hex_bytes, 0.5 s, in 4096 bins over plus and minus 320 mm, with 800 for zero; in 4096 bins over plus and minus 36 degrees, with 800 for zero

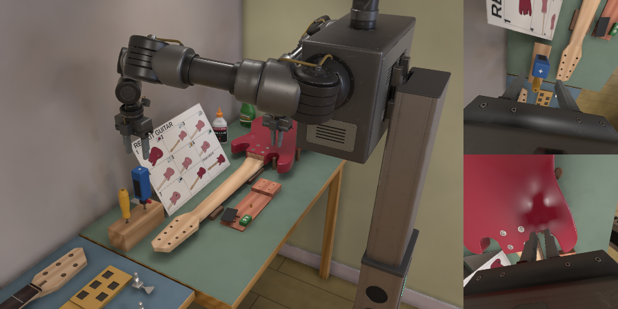R 170 839 1569, 0 100 1, 86 1 -52, 16. L -299 664 1191, 0 100 0, 85 0 -53, 60. Base. Camera 951, -1 49 87, 100 1 0

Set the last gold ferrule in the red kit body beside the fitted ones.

494899801800800800DAB800800800800800800752800800800
